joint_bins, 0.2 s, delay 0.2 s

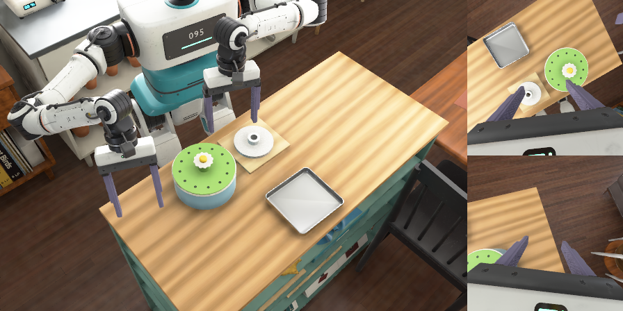R joints 86 60 -59 103 73 -104 51, 528 -357 173, 40 -11 -91, -25 -97 1, 88. L joints 113 5 -82 81 105 -98 67, 438 -47 211, 13 -6 -99, -21 -98 3, 109. Torso joints 314. Base. Camera 1092 -429 1078, -51 30 -80, 50 86 0

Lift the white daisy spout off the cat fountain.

128 128 128 128 128 128 128 139 123 125 127 140 113 143 121 189 128 128 128 128
